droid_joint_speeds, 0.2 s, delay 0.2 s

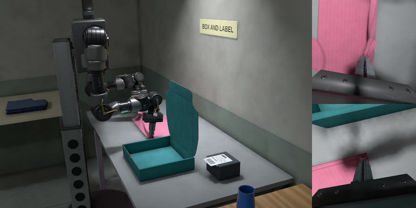R joints -6 1 -11 105 1 -107 92, 341 -205 50, -13 -2 -99, -98 -14 14, 4. L joints -10 -9 -15 115 36 -106 -113, 332 106 103, 0 -36 -93, -100 3 -1, 5. Torso joints 932. Base. Camera 22 -1912 781, 19 93 -30, 98 -22 -4

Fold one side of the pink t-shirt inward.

[0.11, -0.03, 0.03, -0.15, 0.00, -0.06, -0.04, 1.00, 0.26, -0.03, 0.12, -0.39, -0.11, -0.08, -0.23, 0.95, 0.000, 0.000, 0.000, 0.00]
